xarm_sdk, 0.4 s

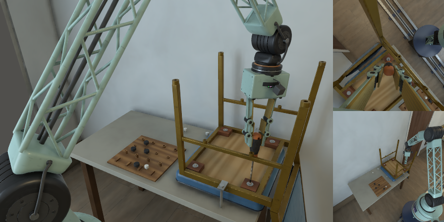R 259 -657 286, -4 8 -100, 9 99 7, 32. Base. Camera -447 -189 803, 87 -20 -44, -25 -97 -6
arm.set_servo_cartesian([259.0, -657.1, 285.7, 175.8, -2.4, 174.8])
arm.set_gripper_position(153)
base.move(0.0, 0.0, 0.0)

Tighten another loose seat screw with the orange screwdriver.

arm.set_servo_cartesian([257.9, -659.4, 282.1, 178.7, -3.4, 143.4])
arm.set_gripper_position(0)
base.move(0.2, 0.1, 0.0)
